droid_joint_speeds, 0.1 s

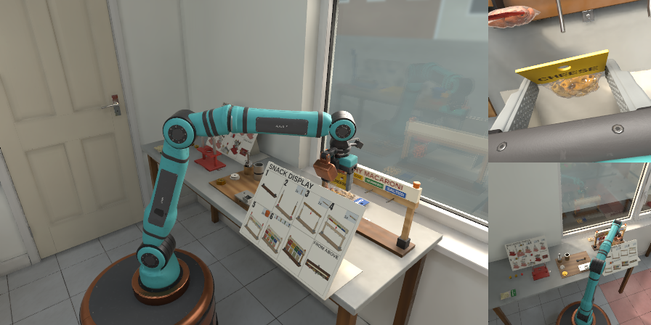R joints 27 13 79 4 85 130, 731 -324 210, 8 4 -100, 38 -92 0, 73. Base. Camera 98 -1203 779, 27 87 -42, 95 -31 -2

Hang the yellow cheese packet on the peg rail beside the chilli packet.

[0.00, 0.00, 0.00, 0.00, 0.00, 0.00, 0.40, 0.000, 0.000, 0.00]
